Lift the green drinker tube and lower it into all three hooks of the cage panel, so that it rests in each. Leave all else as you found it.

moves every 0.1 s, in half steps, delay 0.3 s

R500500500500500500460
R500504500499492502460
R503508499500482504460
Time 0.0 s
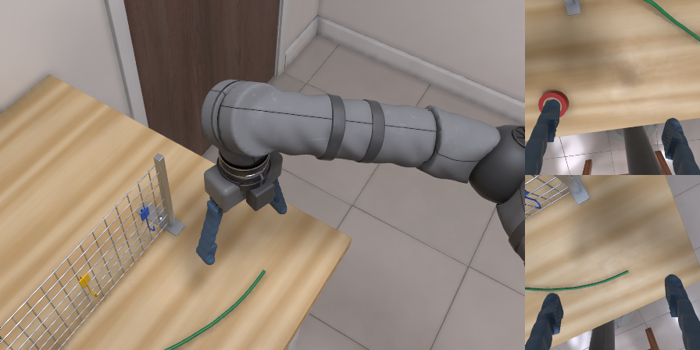C554 R502683360500600500578500562124e584633355 L450680271500600500578500562124e417628195

R504516497500464509500
R506524497501448516460
R507532495499432520460
R510536494499424522460
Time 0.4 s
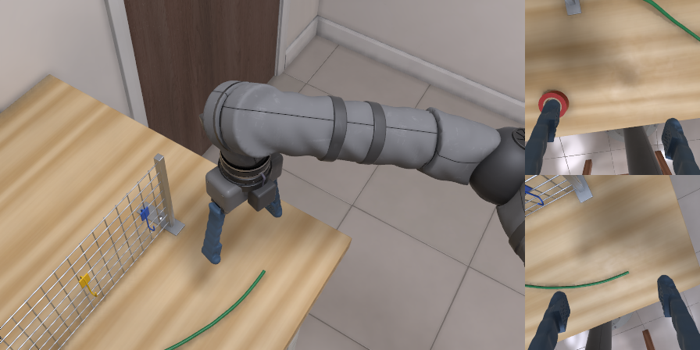C554 R503684360498600500572502569085e586636355 L450680270500600500578500562124e417628195

R510536494499418522475e541580488
R508536493501418523500e538580484
R508538493501418523500e533576481
R508538493499418522500e529570479
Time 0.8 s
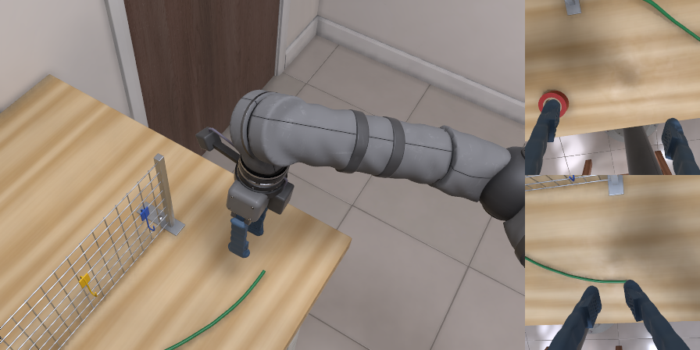C554 R504689359487599496537509592025e593647355 L450680270500600500578500562124e417628195

R511538492499416522500e523564478
R511538492499416522500e517560477
R511538492501416523500
R511538492501416523500
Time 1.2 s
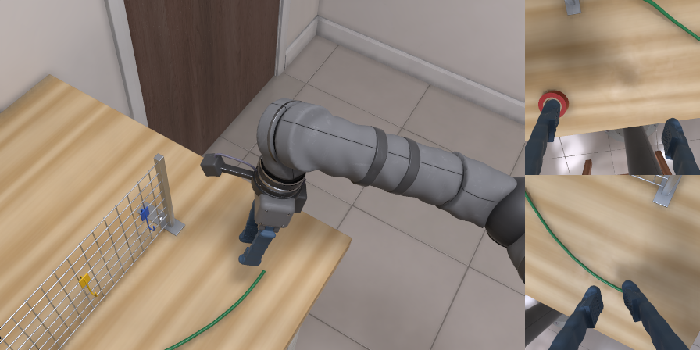C554 R506696358477596487488511599025e598660352 L450680270500600500578500562124e417628195

R508542493499420522500
R508546493500426521500
R506546494500438518500
R504542497500452513500e485534481
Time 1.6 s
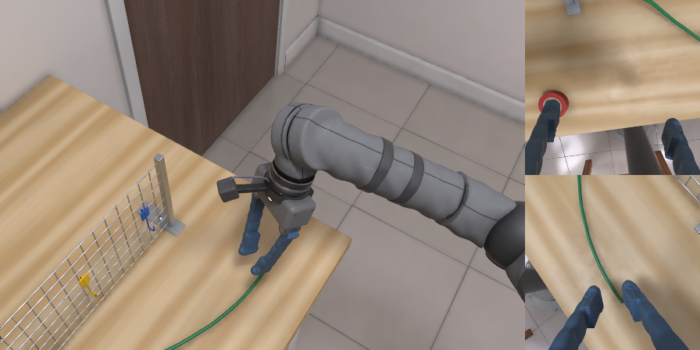C554 R507702356474593474442506581025e599668348 L450680270500600500578500562124e417628195

R501530498500470509500
R500516500
hold
hold
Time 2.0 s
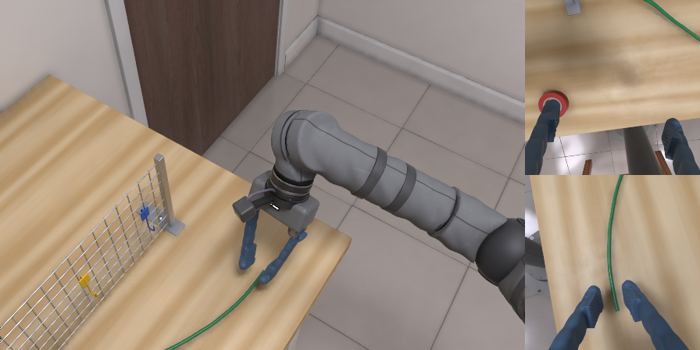C554 R508709356475591466420501560025e597674345 L450680270500600500578500562124e417628195

hold
R500512500
R501524498501498498500
R501534498
R501534498
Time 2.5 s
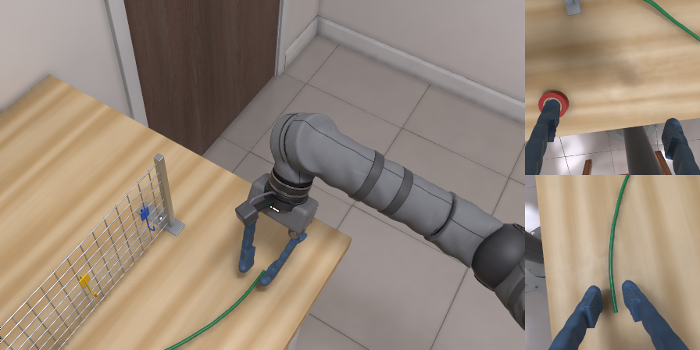C554 R508710356475591466419500558025e597674344 L450680270500600500578500562124e417628195

R500530500
R500526500
hold
hold
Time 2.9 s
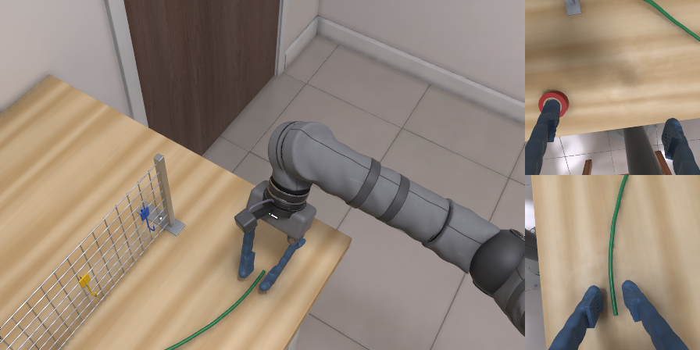C554 R508716355476591465418500557025e597677343 L450680270500600500578500562124e417628195

hold
R501508498500500500490
R501508498500500500490
R501508498500500500490
hold
R498508499500500500482
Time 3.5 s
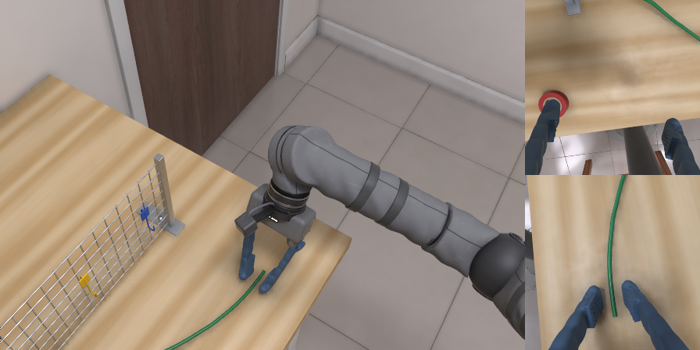C554 R508717355476591466418500557024e597678342 L450680270500600500578500562124e417628195

hold
hold
hold
hold
hold
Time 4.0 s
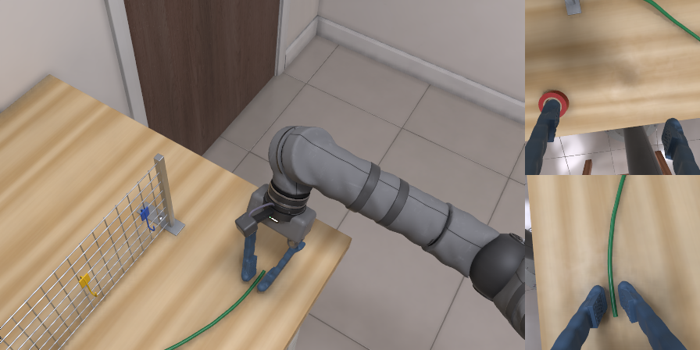C554 R508717355476591466418500557015e597678342 L450680270500600500578500562124e417628195

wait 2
R501486503502502501500
R501464507506504501500
R501430516515508501500
R499404524521510500500e507454529
R495386531525510500500e498438533
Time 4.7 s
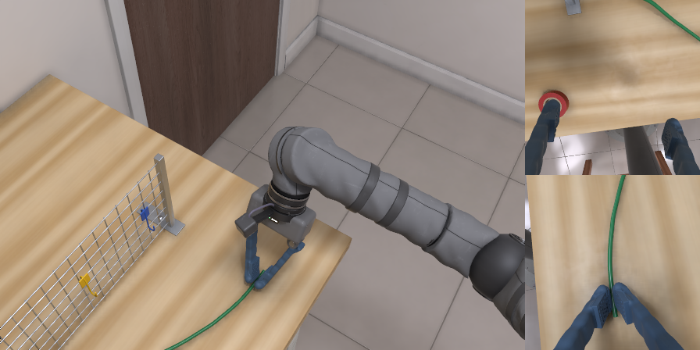C554 R508717356476591466418500558003e597677343 L450680270500600500578500562124e417628195

R489376533525508500500e488428536
R481372535526506498500e476418537
R473374538526506498500
R464376542528504499500
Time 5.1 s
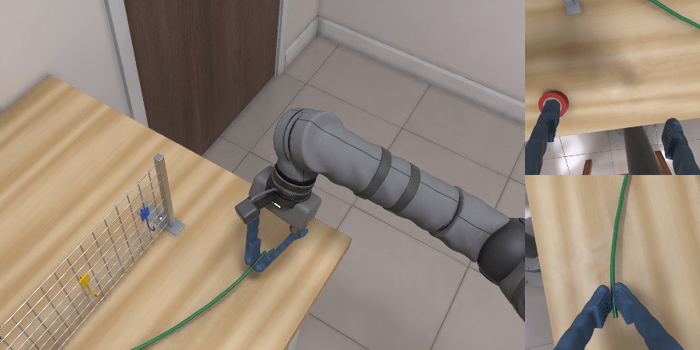C554 R508701360474594479422492562003e598668348 L450680271500600500578500562124e417628195

R457380543528502499500
R446386546527500501500
R436392548529498502500e422430502
R423404552527496505500
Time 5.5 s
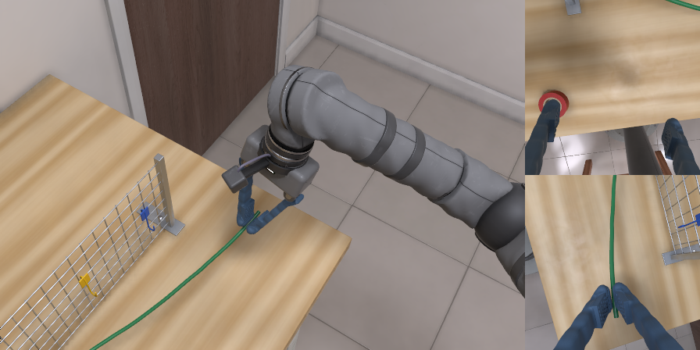C554 R503680366474596495423483562003e591653353 L450680270500600500578500562124e417628195

R413416553526492507500
R408436558523490508500
R411456557520490509500
R426476549516490508500
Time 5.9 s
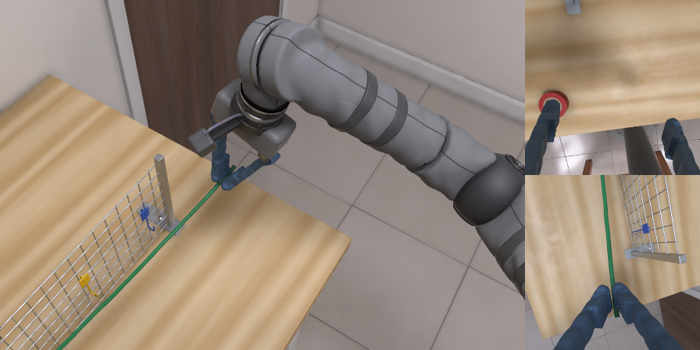C554 R492662374473596508423473557003e577642352 L450680270500600500578500562124e417628195

R445490539511492508500
R471498525508496506500
hold
R499502506
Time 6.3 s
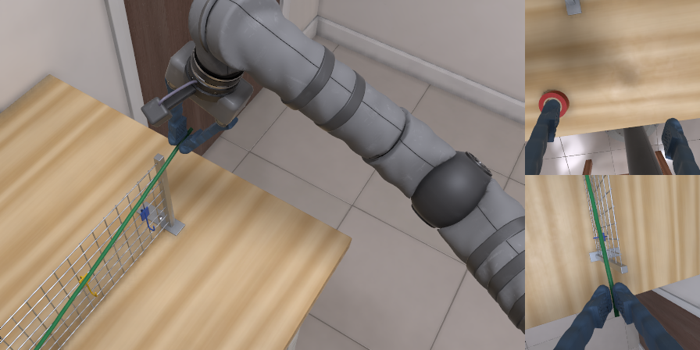C554 R478654383469594516420465549003e564638348 L450680270500600500578500562124e417628195

hold
hold
R507518508496500503500
R511536513493500505500
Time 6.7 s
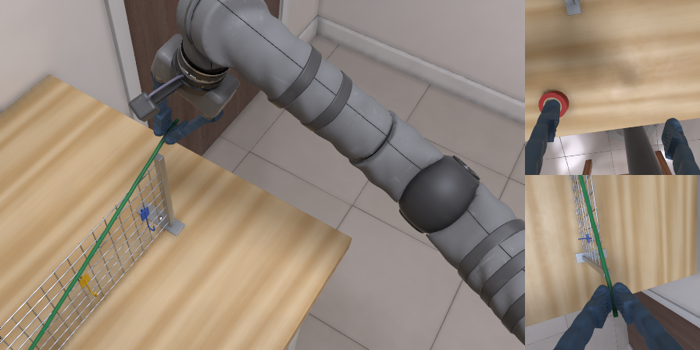C554 R475654385466593518421462548003e562638347 L450680270500600500578500562124e417628195

R517560520488502510500
R519574524486502513500
R518586525485506515500e535572498
R515590526485510515500
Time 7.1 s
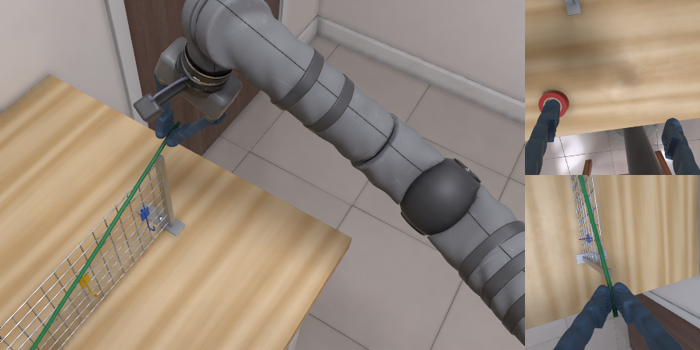C554 R476659386464592514421462549003e565642348 L450680270500600500578500562124e417628195

R510590524485512515500
R509586521485514515500
R509580516485510515500
R509576514488506514500
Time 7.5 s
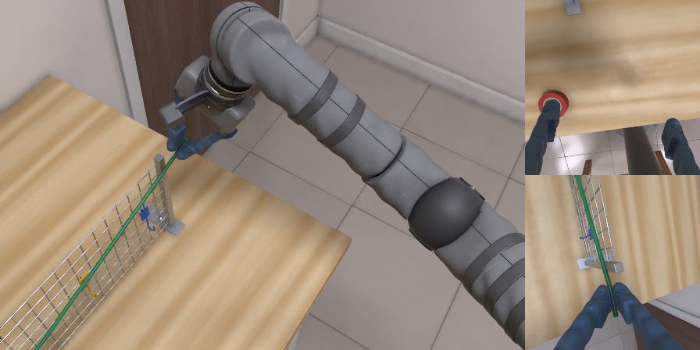C554 R478673390457590508427460555003e570653347 L450680270500600500578500562124e417628195

R508574511489502512500
R507574508489502512500
R506574506488500514500
R505574503488500514500
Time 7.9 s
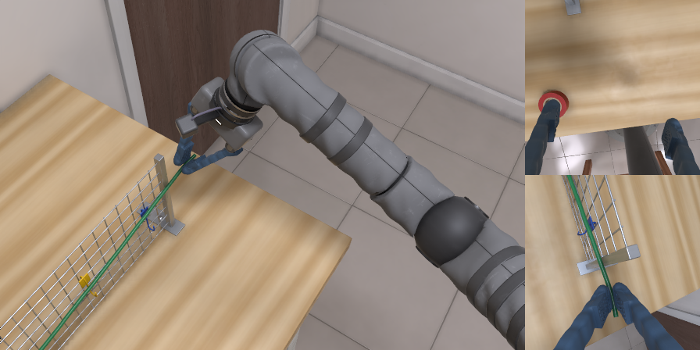C554 R478686392451587503432460561003e574661346 L450680270500600500578500562124e417628195

R502570501485494515500
R500564500483492516500
R498550499485490515500
R499536497489492512500
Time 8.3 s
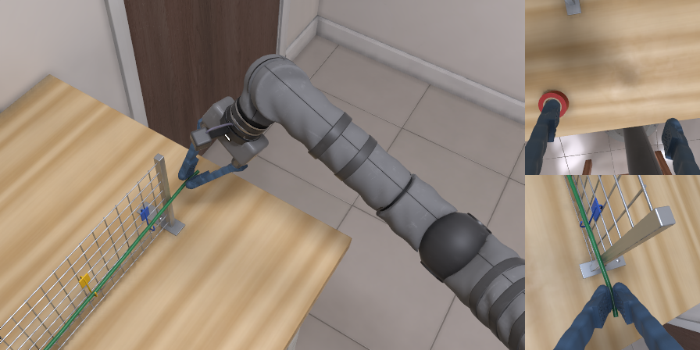C554 R479698392444583496435459564003e577668344 L450680270500600500578500562124e417628195

R501520498
hold
hold
hold
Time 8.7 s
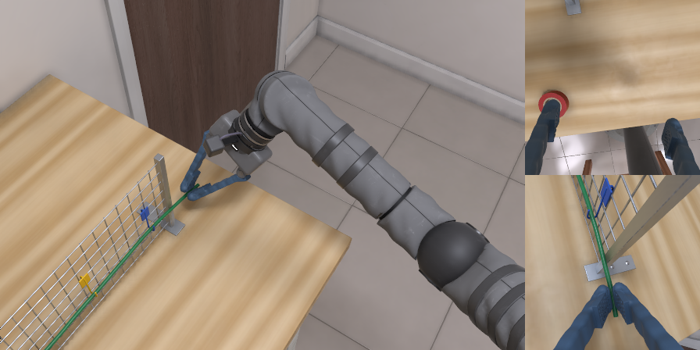C554 R479705392439578486434459564003e576670342 L450680270500600500578500562124e417628195

R499500502500500500540
R499500502500500500540
R500500500500500500540
R502500501500500500540
R500500500500500500538
R500500500
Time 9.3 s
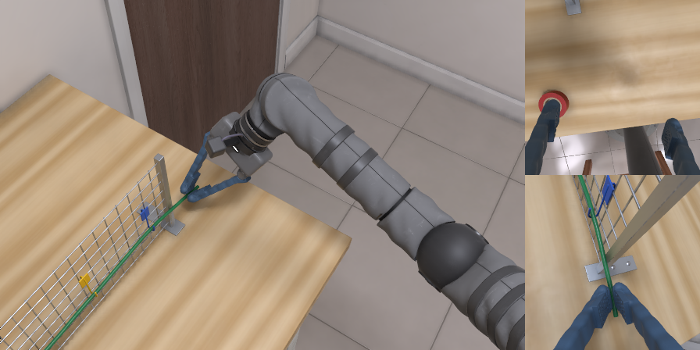C554 R479705392438578486434459564007e576670342 L450680270500600500578500562124e417628195

R500498500
R511486501
R524470506
R542446511
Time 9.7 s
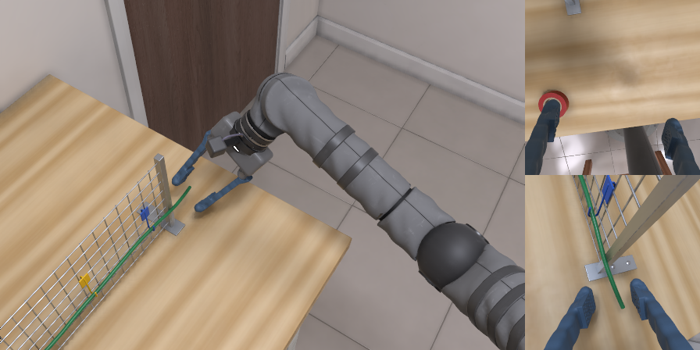C554 R479705392438578486434459563045e576670342 L450680270500600500578500562124e417628195

R556430514
R563420513
R561422512
R551436511498498499500
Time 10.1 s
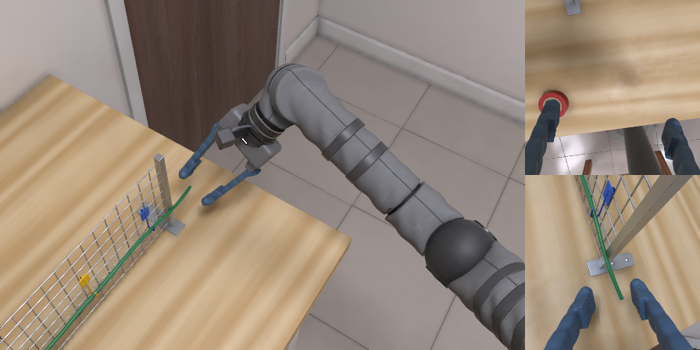C554 R484698393438578487435459564045e581669344 L450680270500600500578500562124e417628195

R536452508
R520472504
hold
hold
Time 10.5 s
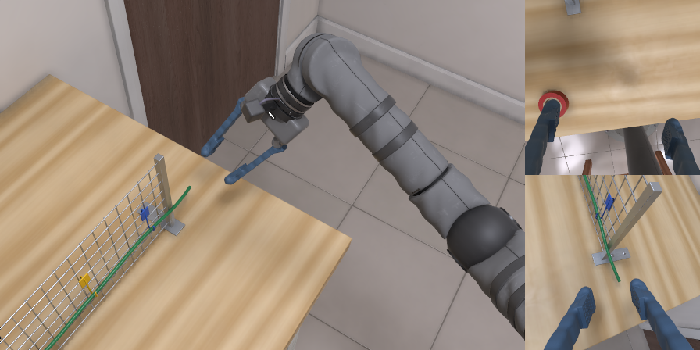C554 R494686396438578486434459563045e587665348 L450680270500600500578500562124e417628195

hold
hold
hold
hold
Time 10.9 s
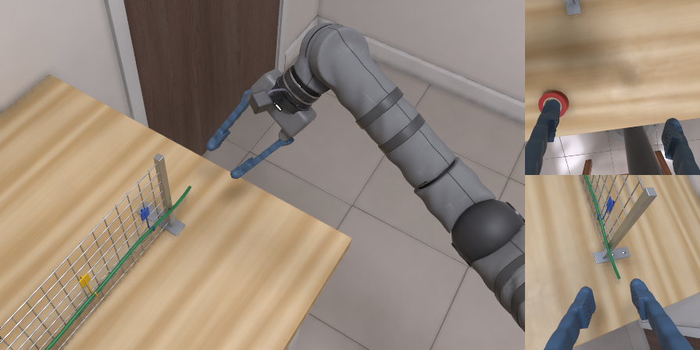C554 R495685396439578486434460563045e588664348 L450680270500600500578500562124e417628195

hold
hold
hold
hold
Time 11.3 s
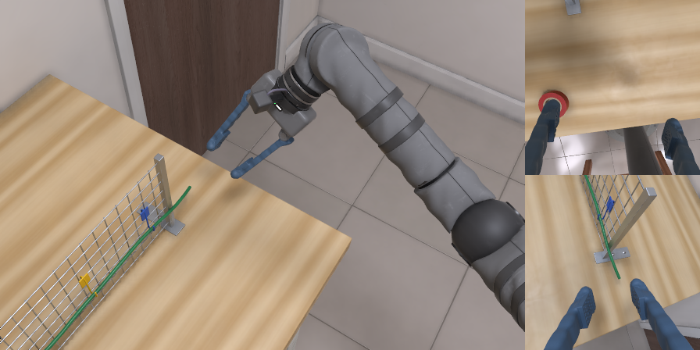C554 R495685396439578486434460563045e588664348 L450680270500600500578500562124e417628195

hold
hold
hold
hold
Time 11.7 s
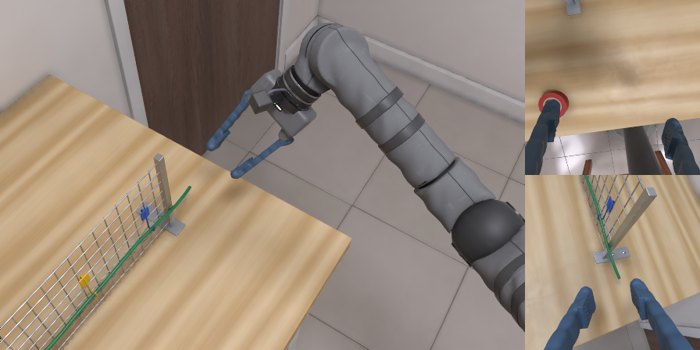C554 R495685396439578486434460563045e588664348 L450680270500600500578500562124e417628195

done
